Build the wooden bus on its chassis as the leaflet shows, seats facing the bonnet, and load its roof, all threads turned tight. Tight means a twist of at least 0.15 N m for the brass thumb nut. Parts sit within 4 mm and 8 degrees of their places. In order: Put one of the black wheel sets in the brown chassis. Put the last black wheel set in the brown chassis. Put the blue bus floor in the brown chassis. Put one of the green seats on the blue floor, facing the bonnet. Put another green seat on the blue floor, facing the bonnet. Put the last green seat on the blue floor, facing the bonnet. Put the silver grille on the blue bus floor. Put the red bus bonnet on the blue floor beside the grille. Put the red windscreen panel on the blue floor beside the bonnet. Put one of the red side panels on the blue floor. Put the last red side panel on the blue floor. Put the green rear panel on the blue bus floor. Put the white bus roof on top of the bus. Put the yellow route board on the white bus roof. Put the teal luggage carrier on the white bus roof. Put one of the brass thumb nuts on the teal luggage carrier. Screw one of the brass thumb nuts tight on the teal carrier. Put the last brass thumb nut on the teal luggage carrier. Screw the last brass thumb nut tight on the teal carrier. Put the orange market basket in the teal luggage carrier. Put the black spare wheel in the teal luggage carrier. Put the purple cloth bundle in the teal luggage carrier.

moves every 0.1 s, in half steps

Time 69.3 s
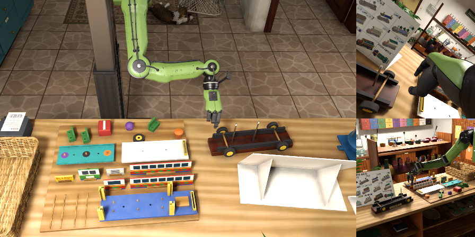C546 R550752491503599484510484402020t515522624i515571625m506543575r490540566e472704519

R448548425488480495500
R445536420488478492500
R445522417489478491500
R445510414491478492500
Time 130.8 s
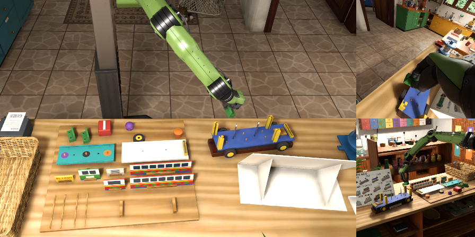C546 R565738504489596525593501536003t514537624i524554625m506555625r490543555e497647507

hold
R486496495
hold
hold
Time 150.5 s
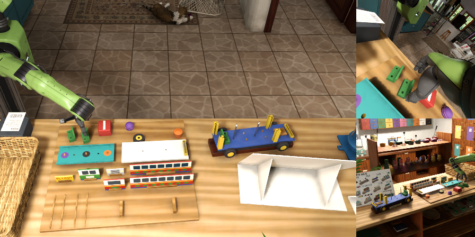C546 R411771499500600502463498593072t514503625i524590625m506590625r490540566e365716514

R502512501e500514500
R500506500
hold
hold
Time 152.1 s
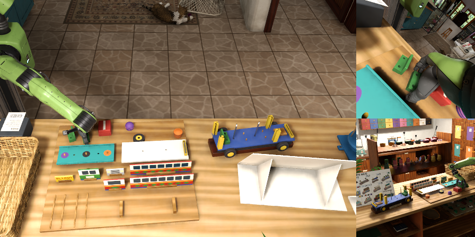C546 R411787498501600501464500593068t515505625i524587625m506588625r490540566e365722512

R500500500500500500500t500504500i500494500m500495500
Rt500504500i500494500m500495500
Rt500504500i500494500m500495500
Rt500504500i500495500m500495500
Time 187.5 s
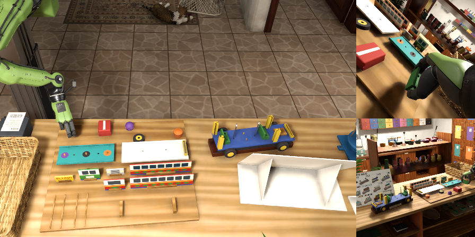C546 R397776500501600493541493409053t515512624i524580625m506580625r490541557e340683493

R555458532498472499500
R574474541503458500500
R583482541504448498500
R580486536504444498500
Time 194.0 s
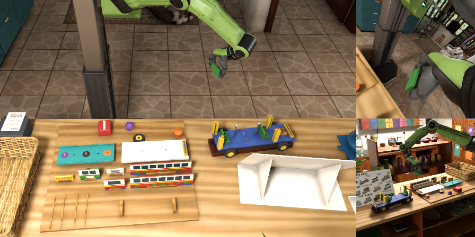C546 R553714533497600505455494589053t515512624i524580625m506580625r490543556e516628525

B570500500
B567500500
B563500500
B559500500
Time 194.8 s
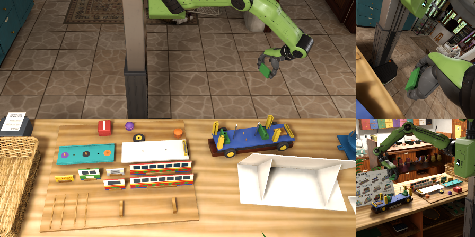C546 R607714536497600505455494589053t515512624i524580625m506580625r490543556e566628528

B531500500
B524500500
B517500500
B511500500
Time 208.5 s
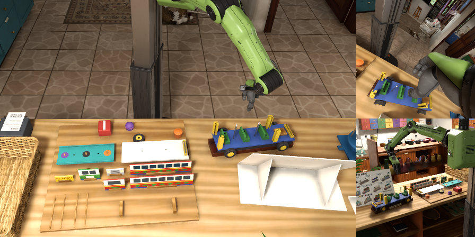C546 R578720489499600500504500600042t515518624i524575626m506575625r490541566e541628502

R428538440502556501500t500509500i500495500m500493500
R428538442502556501500t500508500i500494500m500495500
R428538445500556503500t500503500m500497500
R428538445500556503500t500499500i500498500m500499500
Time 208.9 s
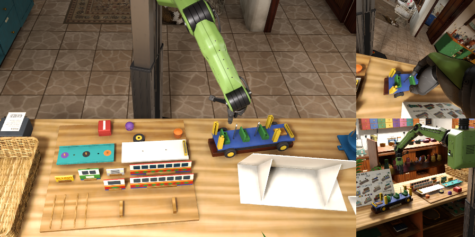C546 R563729476498600502545499589024t515528624i524566626m506566625r490541566e523635495

R428538445499556502500t501505499i499497499m500496499r500500499
R430536446499556502500t500502500i500499500m500499500r500499500
R429536448500556503500t501504499i500497499m500498499
R426534451500556503500t500499500i500501500m500501500r500500501
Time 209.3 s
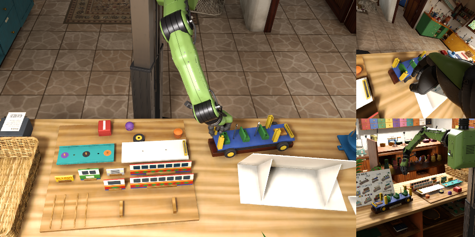C546 R547737464498600504577499564019t515530624i524564625m506564625r490540566e506643493

R427534452502556504500
R428532455502556504500
R426532457500556506500
R426532457500556506500
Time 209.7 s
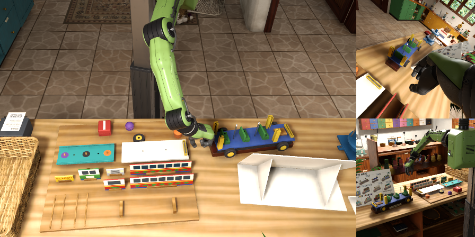C546 R532744455497600506596501527021t515529624i523565625m506565625r490540566e493650494

R428530461503556505500
R428528464506554505500
R427526465506554505500
R426524469508554507500
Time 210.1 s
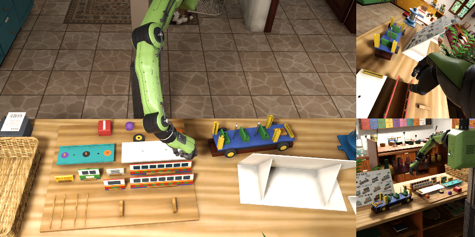C546 R518749448497599511600504492021t515529624i523565625m506565625r490540566e484657497

R427520474508556507500
R426518478508556507500
R427516484510554506500
R428512488513554506500
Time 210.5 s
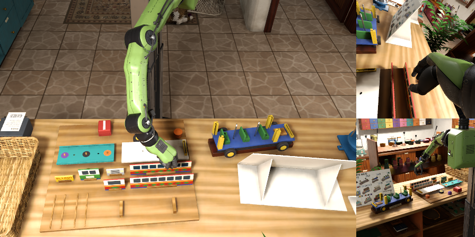C546 R501753442499598520585512449021t515529624i523565625m506565625r490540566e478660500

R431512490514554505500
R433508497514554502500
R434508503517552502500
R437508511518552500500
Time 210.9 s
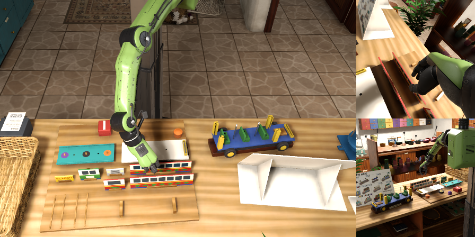C546 R486755442507595530559521422021t515529624i523565625m506565625r490540566e473662502

R440508517520550499500
R453504517517540499500
R468502512513528501500
R483502507507516501500
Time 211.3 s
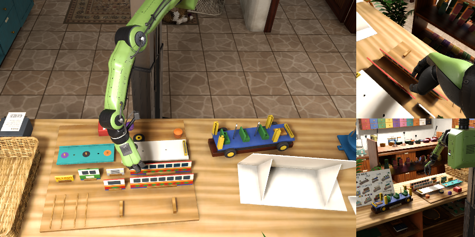C546 R477756445517591538534531411021t515529624i523565625m506565625r490540566e469663504

hold
R500500500
hold
B499500500
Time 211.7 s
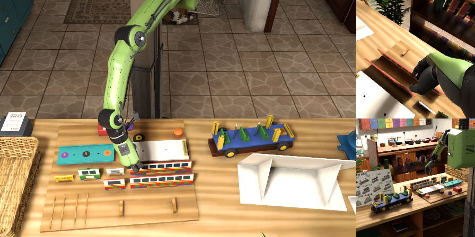C546 R476757445518590539531532411021t515529624i523565625m506565625r490540566e469662504

B490500500
B476500499
B461500499
R488498505500500497500 B453500499
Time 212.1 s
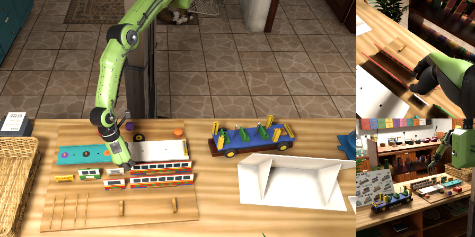C546 R465757447518590539531532411021t515529624i523565625m506565625r490540566e460662506

R489498504 B452500499
B460500499
B476500499
hold
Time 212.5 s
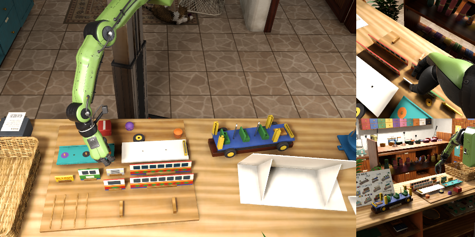C546 R449756451519590538531531410021t515529624i523565625m506565625r490540566e443663510

hold
hold
hold
hold
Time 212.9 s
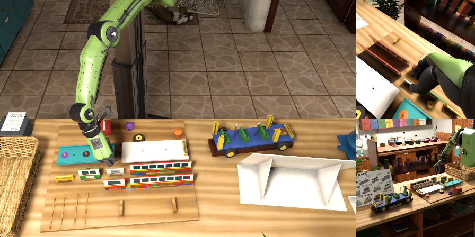C546 R451756451519590539531532410021t515529624i523565625m506565625r490540566e444663510

hold
hold
hold
hold
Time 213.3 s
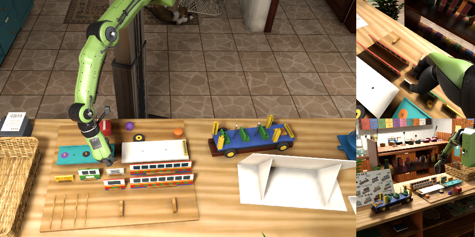C546 R451757451519590539531532410021t515529624i523565625m506565625r490540566e444663510

hold
R500514503495502503500
R504532501491504508500
R507546501484508512500
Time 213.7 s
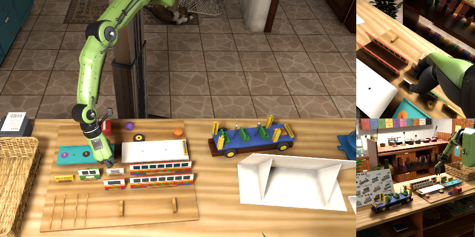C546 R451761451516593534528529408021t515529624i523565625m506565625r490540566e443663510

R508554499478510516500
R506552502476512519500
R502546504476512519500
R500538506476512519500
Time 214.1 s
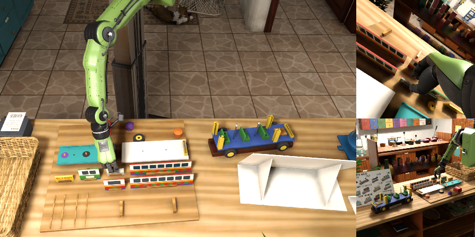C546 R451772451506599516517515403021t515529624i523565625m506565625r490540566e441664512

R500532506477512517500
R500534503479508511500
R499538502483506504500
R500534503490504502500
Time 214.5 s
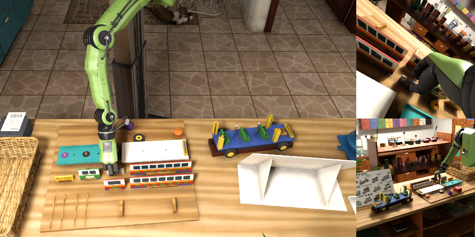C546 R451779451501600502511502401021t515529624i523565625m506565625r490540566e438671516

R502524504493502502500
R503514503
hold
hold
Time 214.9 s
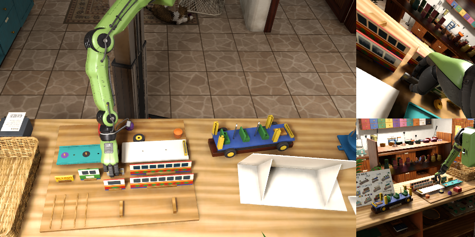C546 R451782452500600500510500401021t515529624i523565625m506565625r490540566e438675518

Rt500503500i500497500m500497500
Ri500496500m500496500
Rt500504500m500496500
Ri500496500m500496500
Rt500503500i500496500m500496500
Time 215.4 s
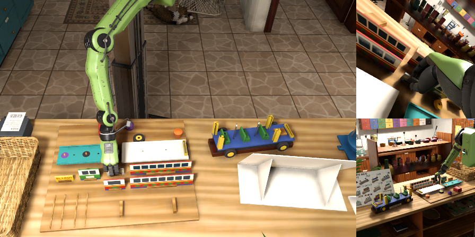C546 R451782451500600500511500401013t515533624i523561625m506560625r490540566e438675518

Rt500503500i500496500m500496500
Ri500496500m500496500
Rt500503500i500496500m500496500
Rt500503500i500496500m500496500
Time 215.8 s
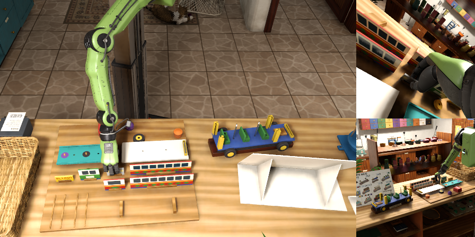C546 R451782451500600500511500401006t515535624i524556625m506556625r490540566e438675518

Rt500503500i500495500m500495500
Rt500501500i500499500m500499500
Rt500505498i499498499m500498498r500500498
Rt501510496i499497498m500497497r500500497
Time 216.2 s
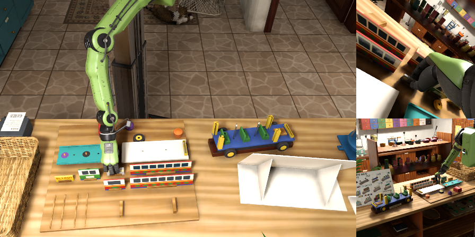C546 R451782451500600500511500401003t515536624i524554626m506554626r490540566e438675518

Rt501511496i499496498m500496497
Ri499495498m500495498r500500497
Rm500494498r500500497
hold
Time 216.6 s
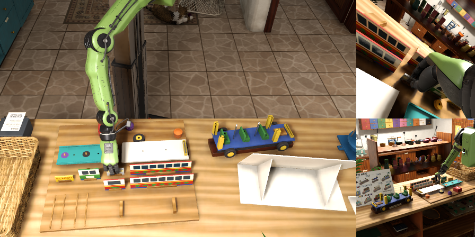C546 R451782451500600500511500401001t516538623i524554625m506554625r490540563e438675518

Rr500500497
hold
R500498500r500501497
R499488502e500488497
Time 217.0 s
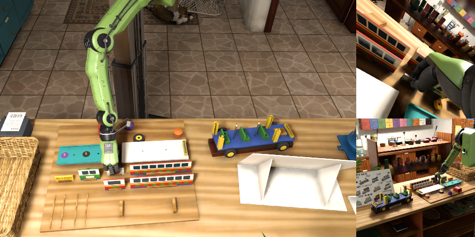C546 R451781451500600500511500401001t516538623i524554625m507554625r490541558e438675518

R499472502e500472497
R500460503r500501498e500460500
R500460503e500460500
R500470503e500470500
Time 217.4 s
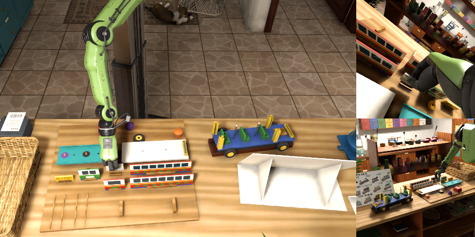C546 R451774451500600500511500401001t516538623i524554625m507553625r490542556e438668518

hold
hold
hold
hold
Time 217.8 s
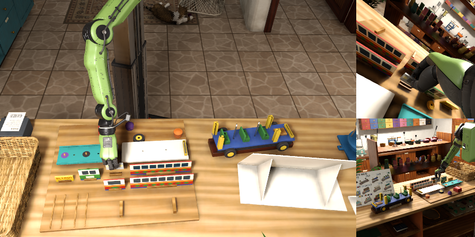C546 R451773451500600500510500401001t516538623i524554625m507553625r490542556e438667518

hold
R498482499503498500500
R500466494508496499500
R503452484513490498500
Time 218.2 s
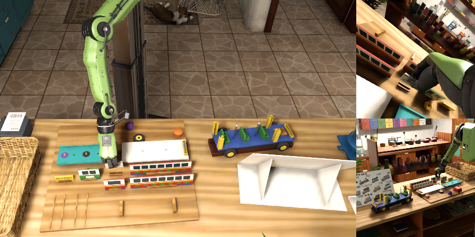C546 R451769451500600504513504401001t516538623i524554625m507553625r490542556e438662516

R508444473517484496500
R518438455513476501500
R532442448503468505500
R558460461497464503500
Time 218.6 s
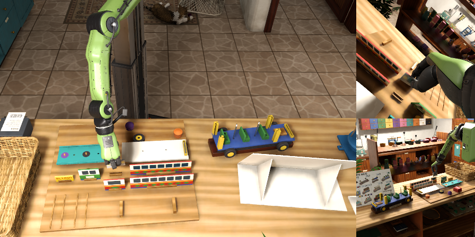C546 R455758443498599510528510405001t516538623i524554625m507553625r490542556e446653509

R580480482494460500500
R595494504494458498500
R605498517495456496500
R605496526498456496500
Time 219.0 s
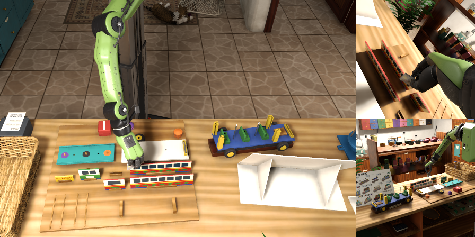C546 R474755442497600506556507417001t516538623i524554625m507553625r490542556e450653507

R604492530498456496500
R602488536498456496500
R599486542501454496500
R597480548501454496500
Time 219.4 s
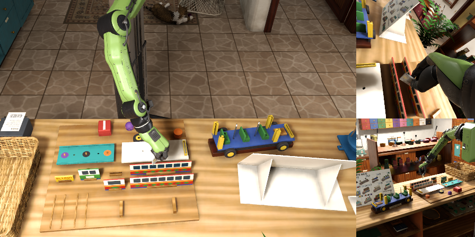C546 R498753451497600505582505444001t516538623i524554625m507553625r490542556e456650504

R592478549501456496500
R590474555504456495500
R586472557504458495500m499494496r500501500
R583468560507458495500
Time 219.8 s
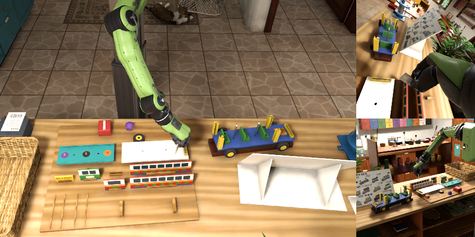C546 R517747463498600506596503472001t516538623i524554625m507553625r490543556e463645501

R581464563510460495500
R574462567515464495500
R568460571518468495500
R561456573524472494500
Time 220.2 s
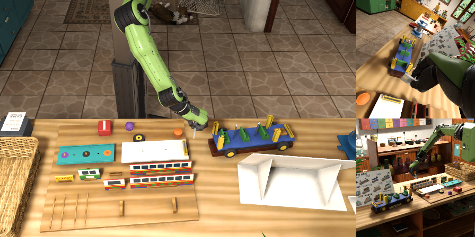C546 R532739478499599516600501498001t516538623i523554625m506553624r490543556e471639499

R553454573527476494500
R537460561524482497500
R521468545518488497500
R509482524510494498500
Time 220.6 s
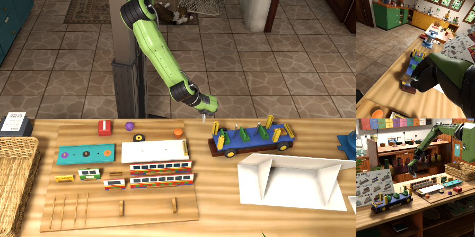C546 R539731490498595531599498510001t516538623i523554625m506553624r490543556e477635499

R503492508t501509497m499495498
hold
R500500500
hold
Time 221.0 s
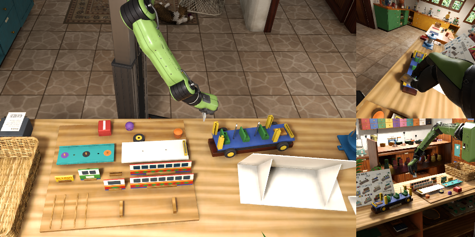C546 R540731490499595532599498510001t516538623i523554625m506553625r490543556e477634499

B507500504
B518500510
R506502500502500501500 B531500518
B542501525
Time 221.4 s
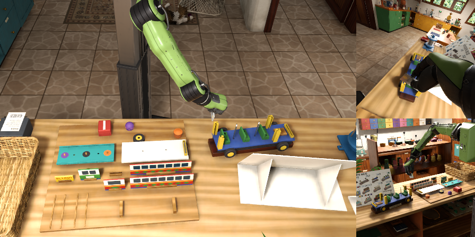C546 R552731491498595532599498514001t516538623i523554625m506553625r490543556e486635497

R514502499 B552502532
B560502535
B564502536
B566502537
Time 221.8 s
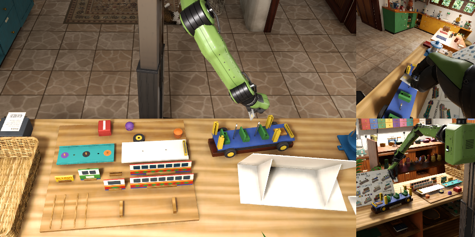C546 R587731494494595532597498523001t516538623i523554625m506553625r490543556e524635495

B565502538
B561502535
B554502531
B545501526
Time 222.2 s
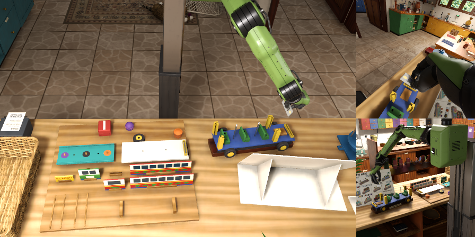C546 R631731503490595531594499534001t516538623i523554625m506553625r490543556e563634496

B535501519
B522501512
R490498499 B509500505
hold
